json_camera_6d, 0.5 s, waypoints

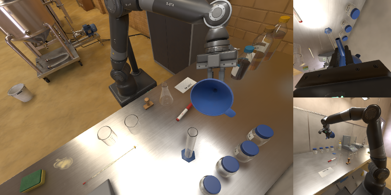R 231 -25 443, 9 97 21, 79 6 -61, 18. Camera 652, -18 -62 -76
{"arm": {"position": [0.231, -0.025, 0.443], "rotation": [0.606, -0.220, 0.765, 0.791, 0.059, -0.609], "gripper": 0.018}}

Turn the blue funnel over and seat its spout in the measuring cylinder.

{"arm": {"position": [0.172, 0.010, 0.383], "rotation": [0.413, 0.334, 0.848, 0.886, 0.068, -0.458], "gripper": 0.013}}
